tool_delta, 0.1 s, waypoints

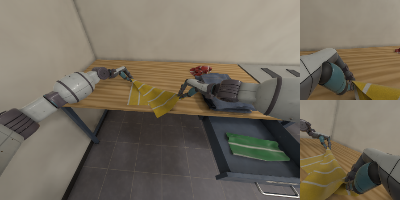R 197 426 475, -44 88 21, -30 -36 88, 0, tips 18 48 154, 30 60 154, 6 64 154. L -161 471 723, 61 78 13, -9 24 -97, 0, tips 18 -47 154, 30 -61 154, 5 -60 154. Base. Head 5 45. Camera 1327, 0 71 71, 100 0 0

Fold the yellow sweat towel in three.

R494513503499500497500t507534486i498481492m501491496 L494493500500501502500t507467486i499520491m501509495 B500500500
